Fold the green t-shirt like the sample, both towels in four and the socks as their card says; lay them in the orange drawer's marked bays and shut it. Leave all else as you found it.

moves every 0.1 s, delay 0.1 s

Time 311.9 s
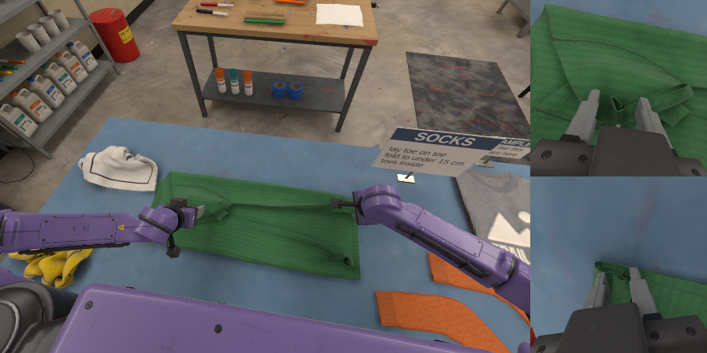C557 R573671331510592537508537407030e624605250 L445667330509581557599500484050e373577274 E509557

R500497499500499500503 L500496500498500501500
R498489496497498501500 L500487500493499502500
R497479492495497502500 L500477500487499502500
R496474490493496503500 L500471499484500502500
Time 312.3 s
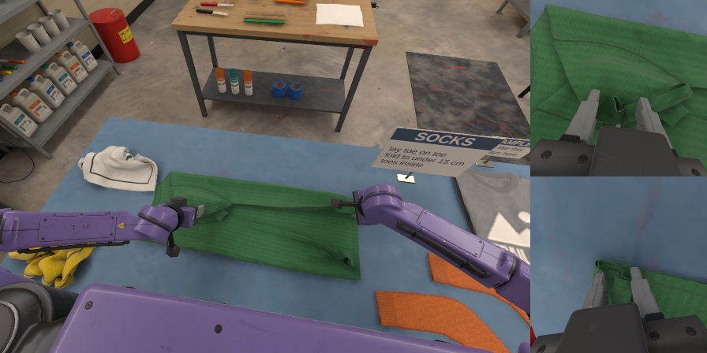C557 R573670330509593537509536407033e624604250 L445665330508583555599501485050e373577274 E509557

R496473490492495503504e505490501 L501471498482500502500
R496476493490494502500 L500475498483500502500
R496478497488493502500 L501479498483500503500
R496481499487492501500 L500482498483500503500
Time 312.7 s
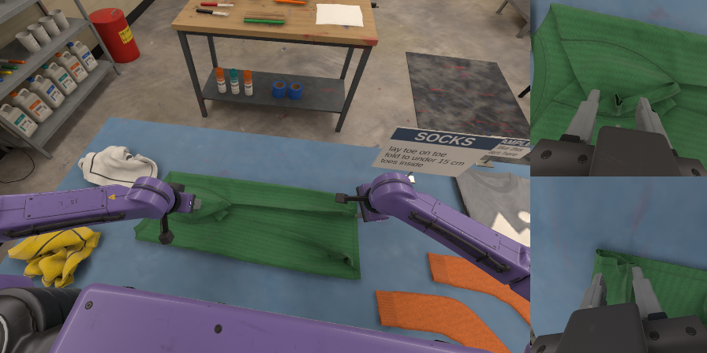C557 R572660327504596529513528405037e626600251 L445655330505592538599500485050e372574273 E509557

R497481500487492501500 L500482498483500503500
R497481499487492501500 L500482498483500502500
R497480498488492501503 L500482497483500502500
R497480498488492500500 L500482497483500502500e508493517
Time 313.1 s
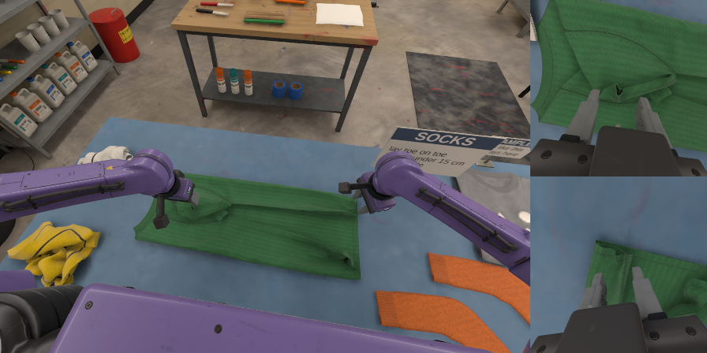C557 R570653327501599514522513403037e625598256 L444649329502598519599501485050e374571277 E509557

R497482498489492500500 L500483497485500503500
R499489500 L500489498490500502500
R500495500
hold
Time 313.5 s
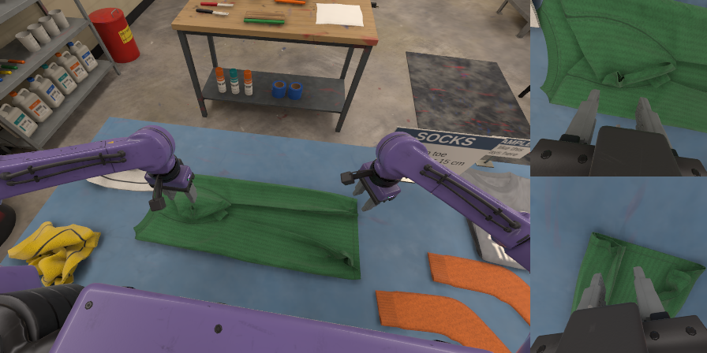C557 R570647326500600501531501405040e624595261 L445643328500600501599501485050e376569282 E509557

R500499499499500500500
hold
hold
L500500501
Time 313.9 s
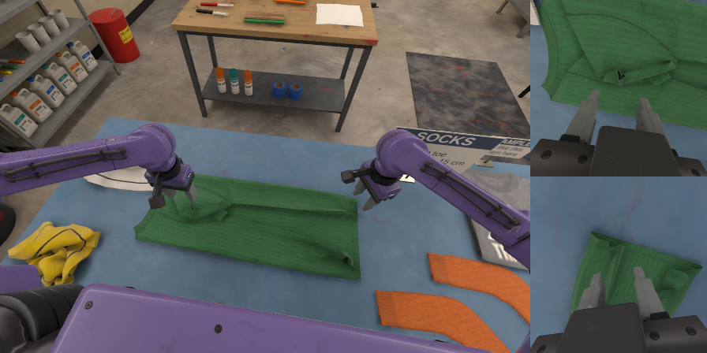C557 R570647326500600500531500405040e623595262 L444643328499600500599501485050e376569283 E509557

hold
hold
hold
hold
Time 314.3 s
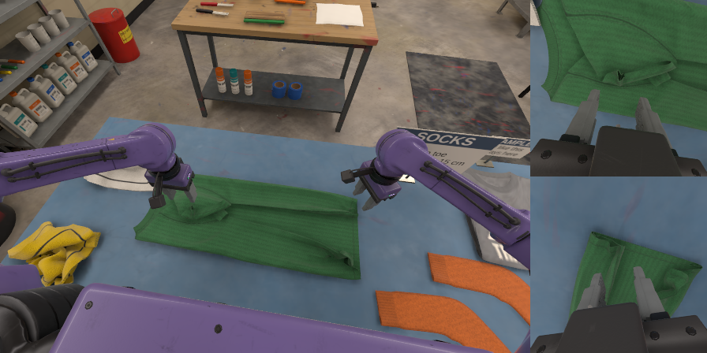C557 R570647326500600500531500405040e623595262 L444643328499600500599501485050e377569283 E509557

R499500501e498504500 L501500500 B500500498
R498500502 L502500501 B499500496
R498500503 L503500501500501500500 B499500494
R498500503501499500500 L504500501 B499500492
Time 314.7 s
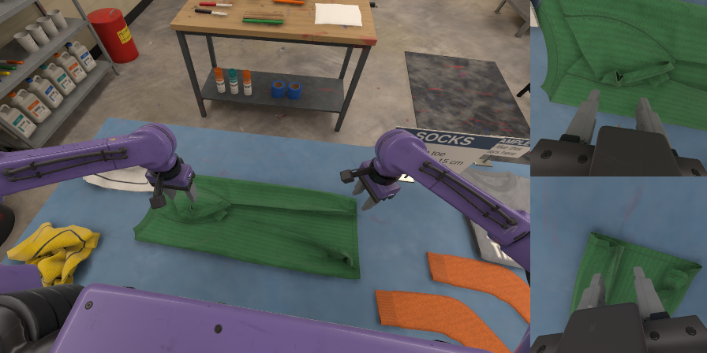C557 R569647327500600500531500405040e623596262 L445643328499600500599501485050e377569283 E509557

R497500504 L504500501500501500500 B499500490
R495500505500498500500 L504500502500501500500 B498500488
R493500507500498500500 L504500502 B498500487
R492500508500497500500 L503500502500501500500 B498500486
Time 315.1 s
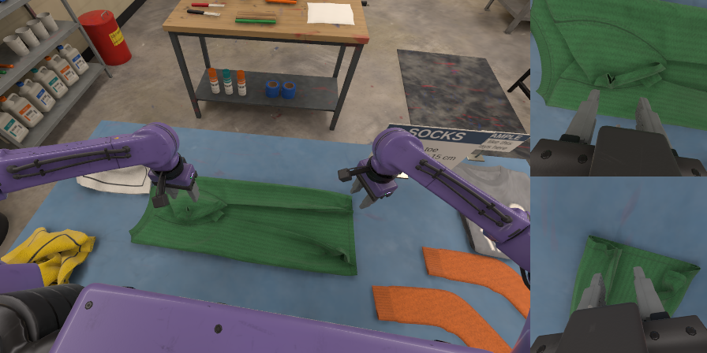C557 R568647328500600500533500405040e622597264 L446643329499600500599501483050e377568284 E509557

R490500510500497500500 L503500501500501500500 B497500484
R489500511500497500500 L503500502 B497500482
R487500511500497500500 L504499501500501500500 B497500481
R486500511500496500500e488506513 L503499501500501500500 B497500480
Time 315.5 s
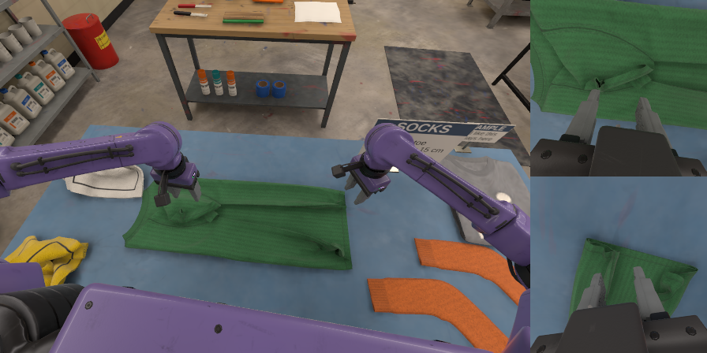C557 R564647332500600500536500407040e619598268 L447643329499600500598501482050e378568285 E509557

R484500513500496500500 L503500501 B497500479
R483500513500495500500 L502500501500501500500 B497500478
R482499514501495500500 L502500501 B496500477
R481500514501495500500 L502500501 B496500476
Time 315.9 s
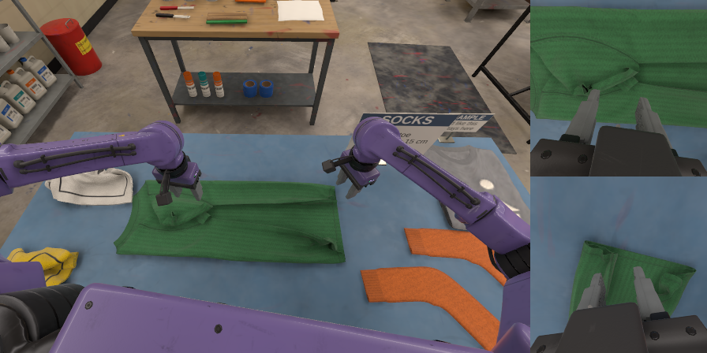C557 R559647336500600499541499409040e614599274 L448643330499600500598501481050e379567286 E509557

R480499514501495500500e482505516 L502500501 B496500475
R478500515500495500500 L502500501 B496500475
R477500515500494501500 L502500501500501500500 B496500475
R476500515500494501500 B496500475
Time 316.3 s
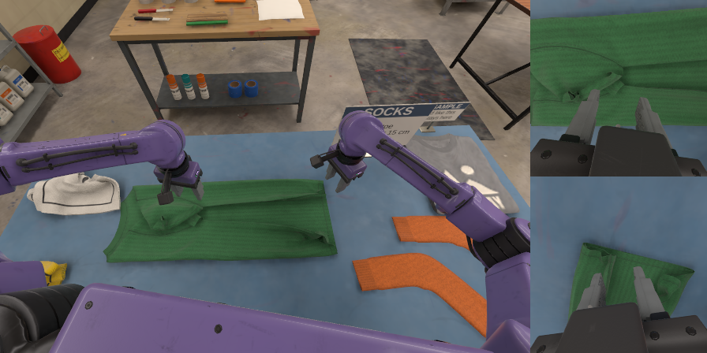C557 R552647341500600500546500411040e608600280 L449643330499600500598501481050e379567287 E509557

R476499514500494500500 B496500474
R476499513500494500500e478502515 B496500474
R476499513501494500500e477503514 B496500474
R475500513501494500500e477503513 B496500475
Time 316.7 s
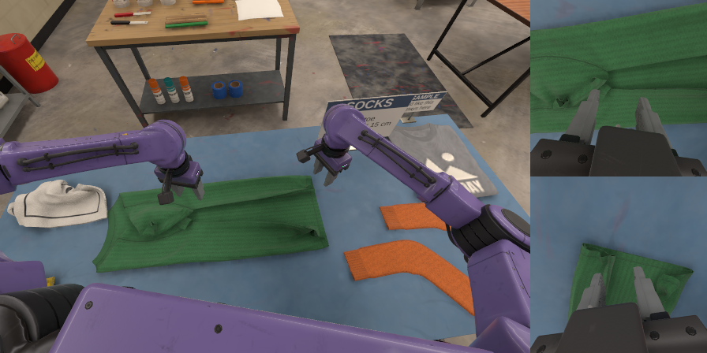C557 R543647346500600499553499415040e601600286 L449643330499600500598501480050e379567288 E509557

R475500513501494500500e477501513 B496500476
R474500512500494500500e476500513 L499500500 B496500476
R475500511500495500500e476500512 B496500477
R475500510500495500500e476499511 L499500499 B496500477
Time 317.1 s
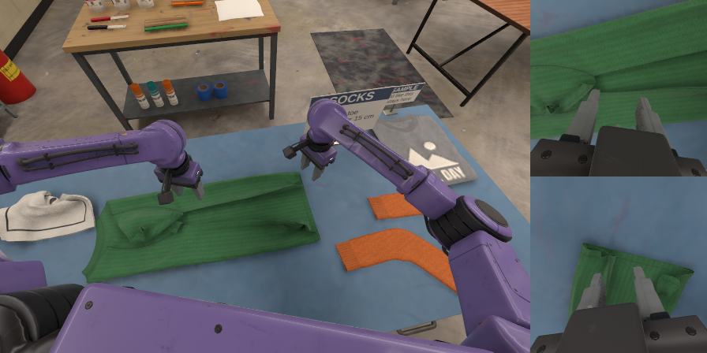C557 R534647351500600499559500419040e592601290 L449643330499600500598501480050e379567288 E509557

R476500509501495500500e478499509 L499500499500499500500 B497500479
R477499509501494500500e478499508 L498500499 B497500480
R478500509501495500500 L498500499 B497500481
R478500508500495500500 L497500499 B497500482
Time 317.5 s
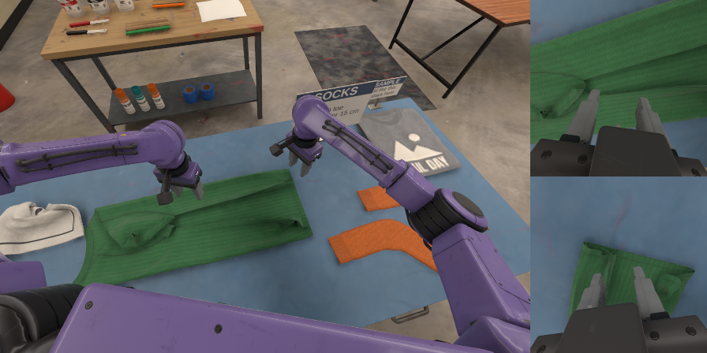C557 R526647354500600500564500423040e584600294 L449643330499600500598501481050e379567287 E509557

R479500506500496500500 L497499498500499500500 B498500484
R480500505500496501500 L497500498 B498500485
R482500505500496501500 L497500498 B498500487
R484499505501496500500e484500503 L497500499500499500500 B498500488
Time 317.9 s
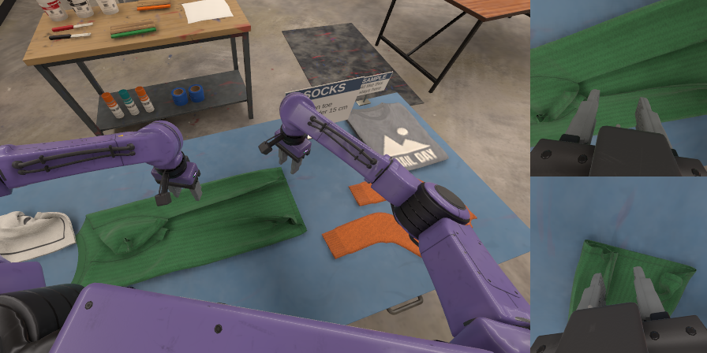C557 R519647357500600499568500427040e577599296 L448643329499600500598501482050e379567286 E509557

R485499504501496500500 L497500498 B498500490
R486500502 L497500498 B498500492
R488500502500498500500 L496500498500499500500 B499500494
R490500501500498500500 L496499498 B500500496
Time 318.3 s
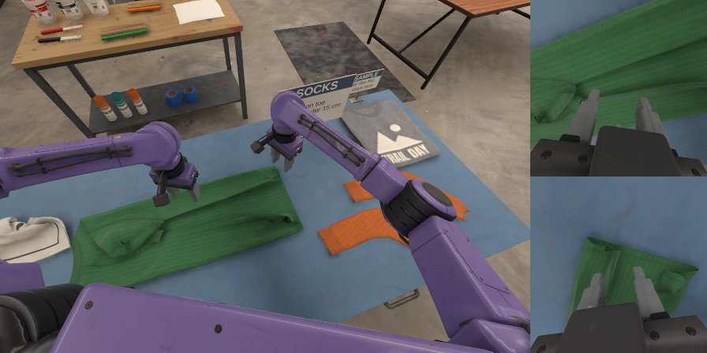C557 R514647358500600500571500430040e572598297 L447643329499600500598501483050e378568286 E509557

R492500502 L496500498500499500500
R494500501500498500500 L497500498500499500500
R495499500 L497500498
R496499500 L497499498500499500500
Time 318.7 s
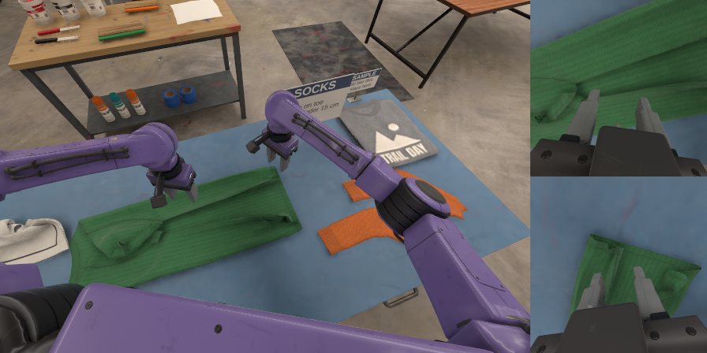C557 R511647358500600500573500431040e569598297 L445643328499600500599501484050e377568284 E509557

hold
hold
hold
R504502491500494500500 L509502507500497500500
